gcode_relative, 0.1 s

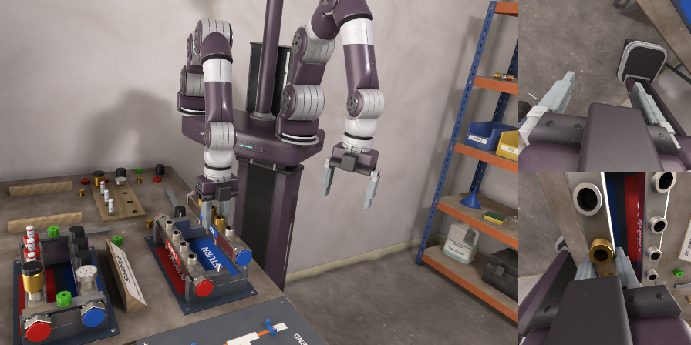R 380 139 115, 0 0 -100, 87 -49 0, 36. L 242 418 226, 0 0 -100, 0 -100 0, 94. Base. Camera 1102 644 600, -82 -45 -36, -51 85 10

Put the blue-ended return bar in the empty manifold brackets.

T1 G91 G1 X0.1 Y0.0 Z-3.4 A0.0 B0.0 C0.0 S25.6
T2 G91 G1 X0.2 Y-0.4 Z0.1
